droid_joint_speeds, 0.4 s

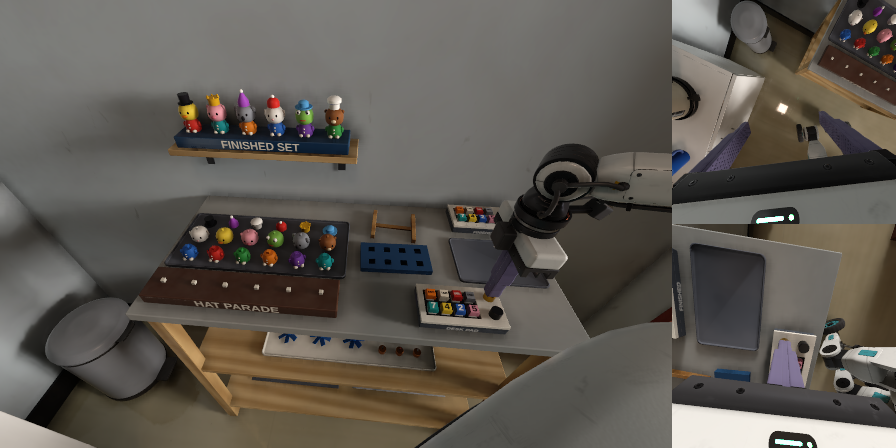R joints 57 104 -73 124 -92 74 -34, 281 -459 57, 0 0 -100, -83 56 0, 0. L joints 128 42 -114 76 -64 100 -150, 509 301 310, 0 0 -100, 0 -100 0, 128. Torso joints 321. Base. Head -29 42. Camera 144 -41 516, 65 -36 -67, -48 -88 0

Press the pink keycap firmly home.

[-0.02, -0.09, 0.07, 0.25, -0.07, 0.08, 0.35, 1.00, -0.01, -0.01, 0.00, 0.00, 0.00, 0.00, 0.00, 0.00, 0.002, 0.000, 0.000, 0.000, 0.00, 0.00]
